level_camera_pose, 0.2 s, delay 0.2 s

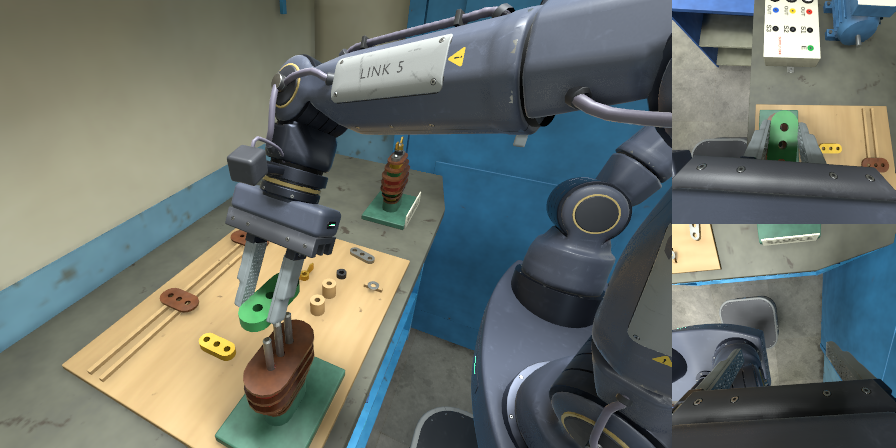R 395 246 723, 0 100 0, 42 0 91, 110. L -76 290 272, -25 86 -44, -87 0 50, 35. Base. Camera 534, 1 56 83, 100 -2 0
R599561431500600500542500591110 L481572318475586456413500550035 B500500500

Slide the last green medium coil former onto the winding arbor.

L482574318478586454410500543025
